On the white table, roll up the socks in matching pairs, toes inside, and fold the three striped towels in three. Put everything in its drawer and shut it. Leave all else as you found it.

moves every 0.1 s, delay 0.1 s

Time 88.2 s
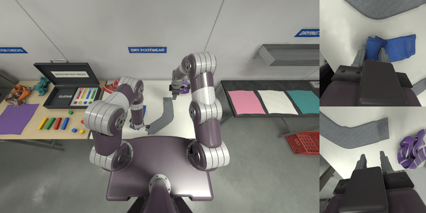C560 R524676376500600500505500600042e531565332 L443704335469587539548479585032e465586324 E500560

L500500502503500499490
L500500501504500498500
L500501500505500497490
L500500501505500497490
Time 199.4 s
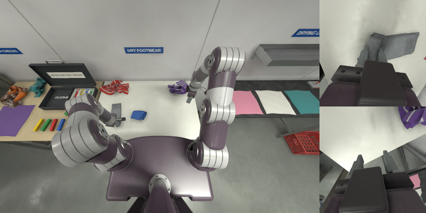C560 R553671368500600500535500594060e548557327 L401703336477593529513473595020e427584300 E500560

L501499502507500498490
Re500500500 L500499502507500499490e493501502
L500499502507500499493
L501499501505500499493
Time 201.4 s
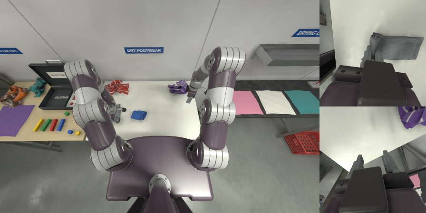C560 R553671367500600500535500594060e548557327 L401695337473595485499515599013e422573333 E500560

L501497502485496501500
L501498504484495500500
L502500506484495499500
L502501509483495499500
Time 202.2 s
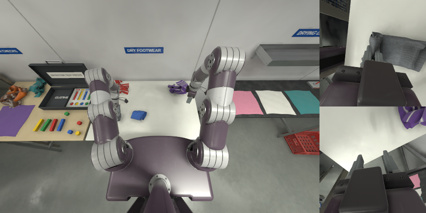C560 R553671367500600500535500594060e548557327 L403695345481578440488558580012e426594342 E500560

L501503510487498499500
L500505509488499499500
L501507508488499499500
L500507507490499499500
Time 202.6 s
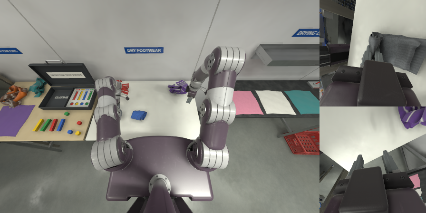C560 R553671367500600500535500594060e548557327 L404697350485566427488572568012e427612343 E500560

L499507507491499499500
L500505503493499500500
hold
L500500496498500501500
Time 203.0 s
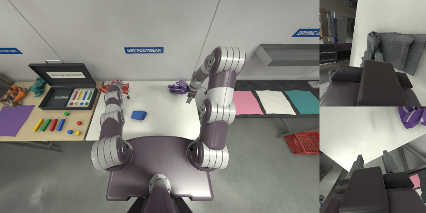C560 R553671367500600500535500594060e548557326 L404699352487559420488579561012e428632340 E500560

hold
hold
hold
hold
L500499498
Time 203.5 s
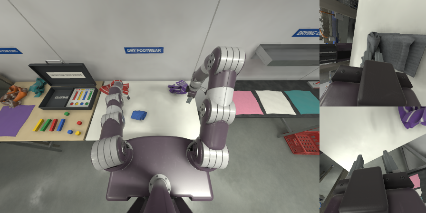C560 R553671367500600500535500594060e548557327 L404700352487559420488579560012e428635339 E500560

hold
hold
hold
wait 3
L500498495500500500510
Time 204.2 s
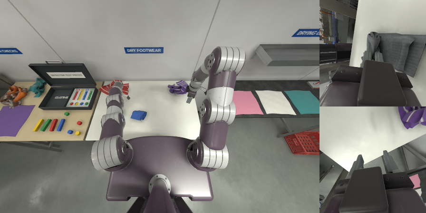C560 R553671367500600500535500594060e548557327 L404700352487559420488579560012e428636339 E500560

L501496493500500500518
L501493494
L502493497
L502490506502500500500
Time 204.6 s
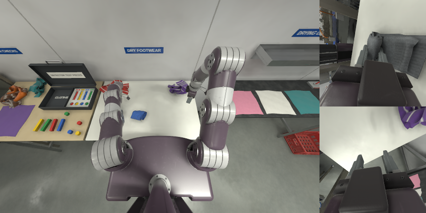C560 R553671367500600500535500594060e548557327 L404698351487558420488579560030e427627342 E500560

L503486514504500501505
L504485518505500501500
L503485518505500501506
L501489510508500501500
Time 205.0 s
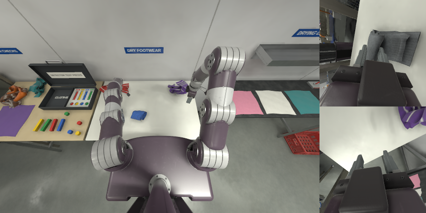C560 R553671367500600500535500594060e548557327 L405692358486563424487575565041e429627342 E500560

L500491500511500502505
L499491494514500503500
L499492493515500503506
L498492493516500502500
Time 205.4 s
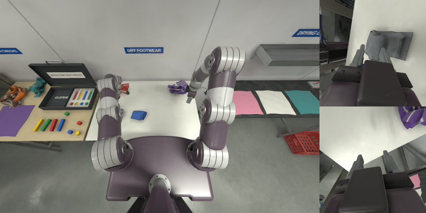C560 R553671367500600500535500594060e548557327 L404690357483575437485562577052e428602343 E500560

L498493492516500502506
L498495492515500502500
L499496492515500503507
L499497494516500503500
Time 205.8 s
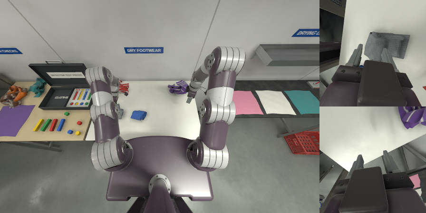C560 R553671367500600500535500594060e548557327 L403688354480587455483542589065e427584339 E500560

L500499495516500503507
L501500495516500503500
L501501495516500503507e501480491
L501502495516500503500e500484492
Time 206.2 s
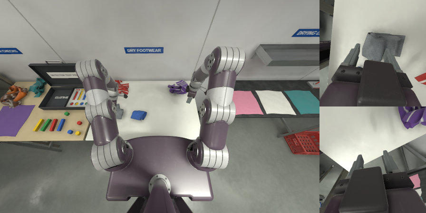C560 R553671367500600500535500594060e548557327 L403689352475594477481519596079e427573335 E500560

L501504495516500503507e499489493
L501505496516500503500e498493494
Re500502500 L502506496516500502500e503502481
Re500501501 L504505496512500501500e504505480
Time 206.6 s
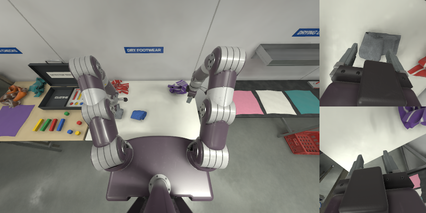C560 R553670367500600500535500594060e548557326 L403690351471596499481495598086e427569332 E500560

Re500501501 Le505507483
Re500501501 Le505506485
Le499501504
Le505506484
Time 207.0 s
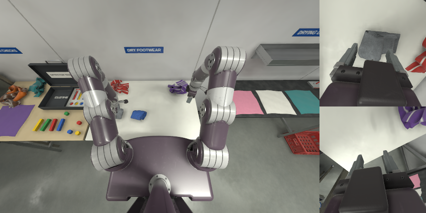C560 R553671367500600500535500594060e548557327 L404692351471596504481490598086e427569332 E500560

Le506506483
hold
hold
L497507490501502501490
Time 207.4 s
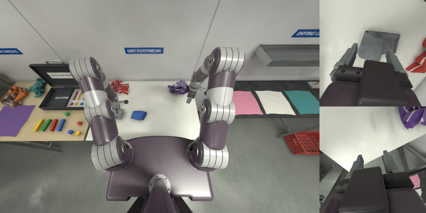C560 R553672367500600500535500594060e548558327 L404692351471596504481490598086e427570333 E500560

L496514484502504502488
L498518488502503502500
L499518495502501501500
L500518499503500500500
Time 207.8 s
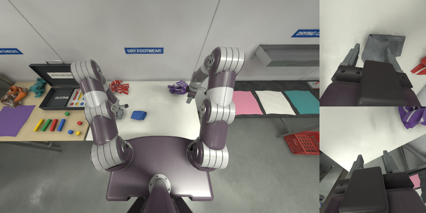C560 R553672367500600500535500594060e548558327 L403699347469595507485488598074e424576335 E500560

L501515500
L501509499502500500500
hold
hold
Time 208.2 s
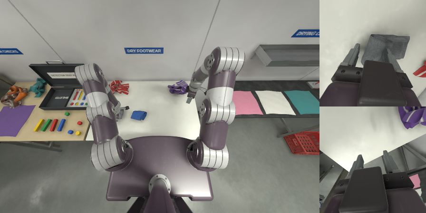C560 R553672368500600500535500594060e548558327 L403703347468594510485484598074e423580337 E500560

hold
L500501499500500500489
L500501500501500500479
L501501499502500500500
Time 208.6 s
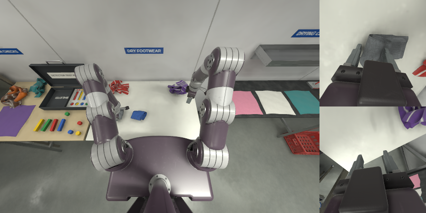C560 R553672368500600500535500594060e548558327 L402703348468594512485482597054e423580337 E500560

L501501498502501501490
L500501499502501501500
L500502499502500500490
L499501499504500501490
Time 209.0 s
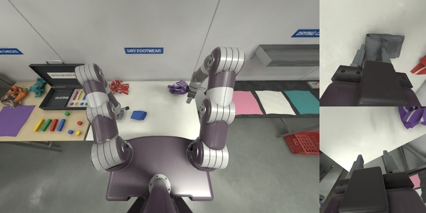C560 R553672368500600500535500594060e548558327 L402703349467593516485478596036e423581337 E500560

L500501498505500501490
L500501499506500501490
L500501498506500501490
L500500499507500501490
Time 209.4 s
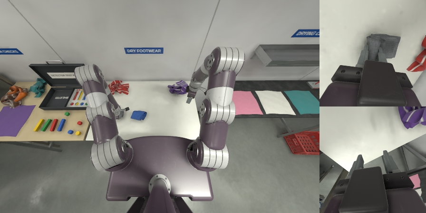C560 R553672368500600500535500594060e548558327 L402703349466591525486469594021e422582337 E500560

L500500499506500501490
L500500499504500500490
L500500499501500500491
L499501499500500500491
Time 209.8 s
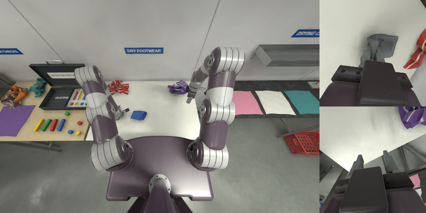C560 R553672368500600500535500594060e548558327 L403703349466589530486463592016e421583337 E500560

L499501499500500501492
L499500499
hold
hold
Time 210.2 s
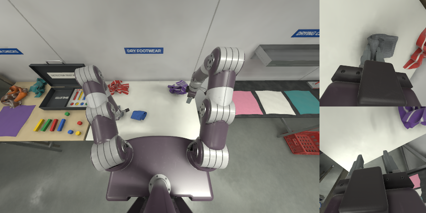C560 R553672368500600500535500594060e548558327 L402703349465589530486463592016e421583337 E500560

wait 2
L501498489495500499500
L503496480490500498500
L503495479488500498500
L501495483487500499500
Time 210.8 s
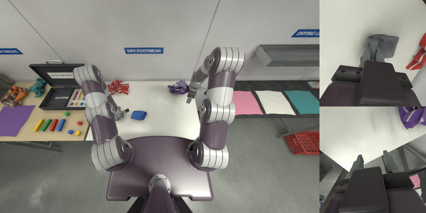C560 R553672367500600500535500594060e548558327 L403702344467591523485471595016e421580336 E500560

L500494488485500499500
L500492492484499498500
L501491496484498498500
L501492498485499498500
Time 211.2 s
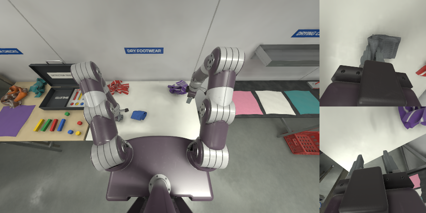C560 R553672368500600500535500594060e548558327 L403699340468595503484492598016e424575335 E500560

L501492499486499497500
L501492498485499497500
L501494498484499497500
L501495498483499497500
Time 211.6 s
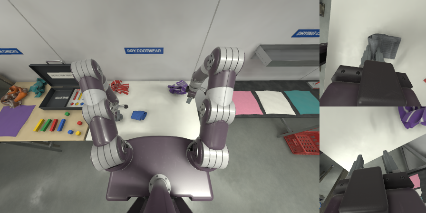C560 R553672367500600500535500594060e548558327 L403696340472594482482514597015e425575336 E500560

L501497499483498497500
L501499502483498497500
L499500506483499497500
L498500509484499497500
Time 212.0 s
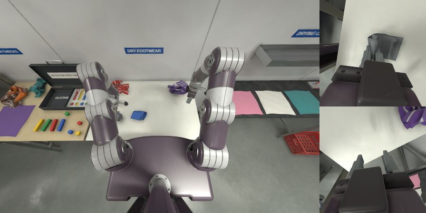C560 R553672367500600500535500594060e548558327 L403695341477588459481538591015e426583339 E500560

L498501510484499497500
L497501511484499497500
L497502510485500498500
L498503509487500498500
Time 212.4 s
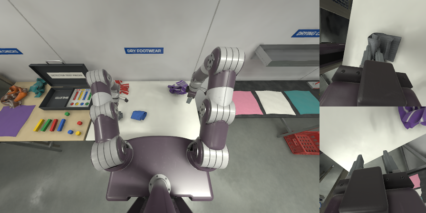C560 R553672367500600500535500594060e548557327 L402696346482577439483559579015e425598342 E500560

L498504508488500498500
L497505507488500498500
L497505505489500499500
L498505504491500500500
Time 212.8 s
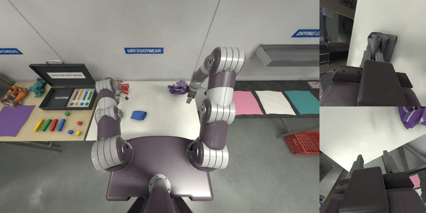C560 R553672367500600500535500594060e548557327 L402698350485566426485573567015e426617343 E500560

L498505504493500500500
L499504500494500500500
L500502496
hold
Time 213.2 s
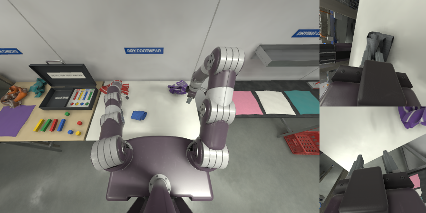C560 R553672367500600500535500594060e548557327 L401700352487559420486579560015e427638338 E500560

hold
L500498498500500500500
hold
hold
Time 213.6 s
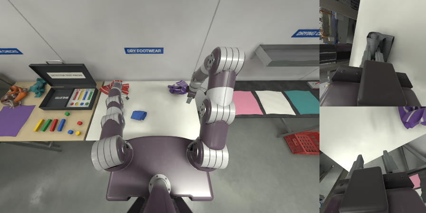C560 R553672367500600500535500594060e548558327 L401700352486558420486579560015e427638338 E500560

L501499497
hold
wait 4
L500498496500500500510e498485505
L500496494500500500517e497473509
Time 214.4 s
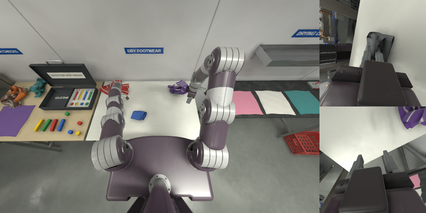C560 R553672367500600500535500594060e548557327 L401700351486558420486579560016e427636339 E500560

L501493494e498474509
L502492497500500500503e500484504
L503489506502500500500e502493502
L504486515504500501500
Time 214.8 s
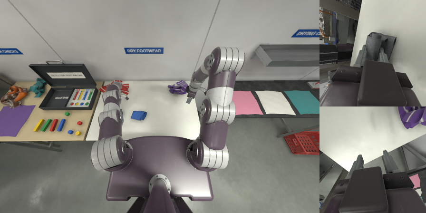C560 R553672367500600500535500594060e548557327 L402698350486558420486579559035e427627341 E500560

L504485518505500501500
L503486517505500501508
L500489511507500502500
L500491501509500502500
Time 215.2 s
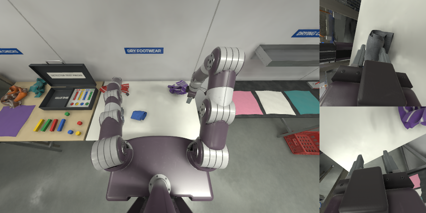C560 R553672367500600500535500594060e548557327 L403692358485564424485574565043e428626342 E500560

L500490495510500502505
L499489494512500503500
L498489494515500503506
L498489493516500503500
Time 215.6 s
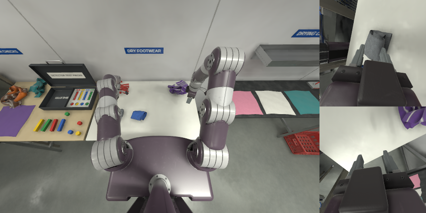C560 R553672367500600500535500594060e548558327 L402689357482574435482562576054e427599343 E500560

L498491492515500503505
L498493492515500503500
L498495493515500503507
L500497494515500503500
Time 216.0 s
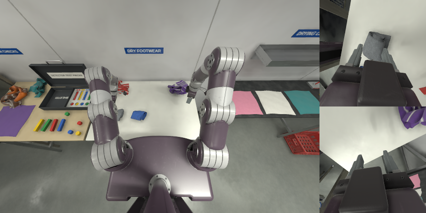C560 R553672367500600500535500594060e548558327 L401686354478586453479543588066e426582339 E500560

L501498494516500503507
L501500495516501504500
Re499501501 L501501495516500504507e502484487
L501503496516500503500
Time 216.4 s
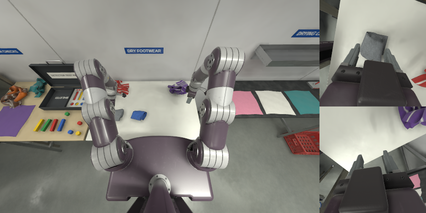C560 R553672367500600500535500594060e548558327 L401686352473593474478520596080e427572334 E500560

L501504495516500503506
L502506495516500503500
L503506496515500503500
L504504497510500501500
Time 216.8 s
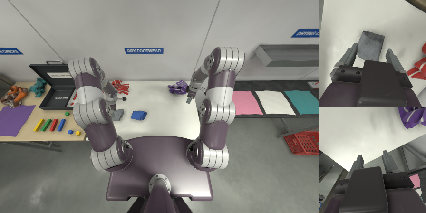C560 R553672367500600500535500594060e548558327 L401689351468595496478496597086e428569329 E500560

hold
hold
hold
hold
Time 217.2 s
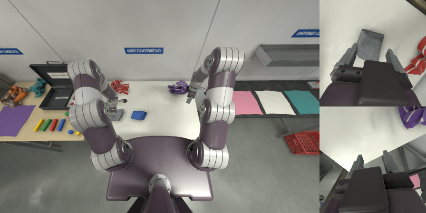C560 R553672368500600500535500594060e548558327 L402689351468595502478490597086e428570328 E500560

hold
L495506509494500498480
L491513519488500496460
L492518519485500494500
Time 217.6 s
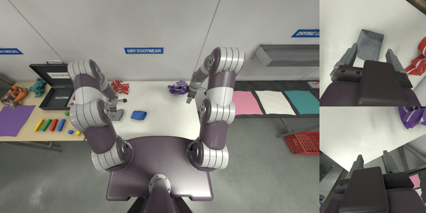C560 R552672368500600500535499594060e548558328 L400691354469595496478496597059e425573334 E500560

L496517514486500493500
L500516506491500495500
L501515500496500498496
L501514498499500499500
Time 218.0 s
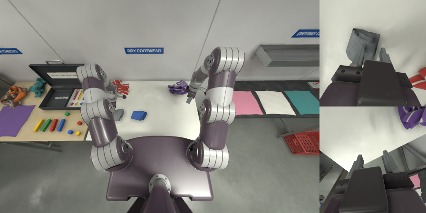C560 R553672367500600500535500594060e549557327 L399699358477595480478515596042e424584338 E500560

L501514498
L500509499500501500500
hold
L501502499500500500500
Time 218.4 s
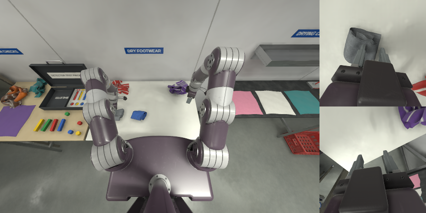C560 R553672368500600500535500594060e548558327 L399703359478595479478517596042e423588339 E500560

hold
hold
hold
L501502497500500500495
L501502496498500500489
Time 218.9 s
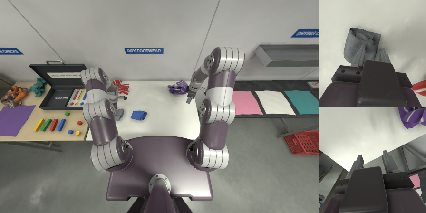C560 R553672368500600500535500594060e548558327 L399703359478595478478517596042e423588340 E500560

L501502495498500499500
L501503496498500499492
L501502495498499500500
L500502496497499500490
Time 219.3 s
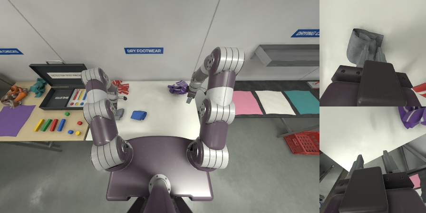C560 R552672368500600500535500594060e548558328 L399703357479594474479521595024e423589340 E500560

L501502496496500499500
L501503496496500499492
L501502496496500499500
L500502496495500499500
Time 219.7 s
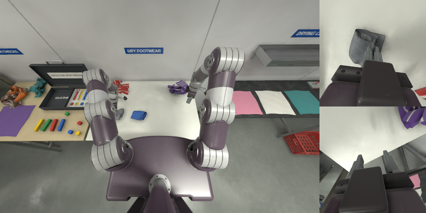C560 R553672368500600500535500594060e548558327 L399702356480593469478527594009e423590340 E500560

L500502495494500499500
L501501495495500499500
L501501496497500499500
hold
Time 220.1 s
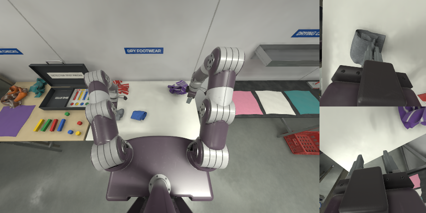C560 R553672367500600500535500594060e548558327 L400702355482591462479534592009e423593341 E500560

hold
hold
L500500497
L500494496504500501500
L501487495508500502500
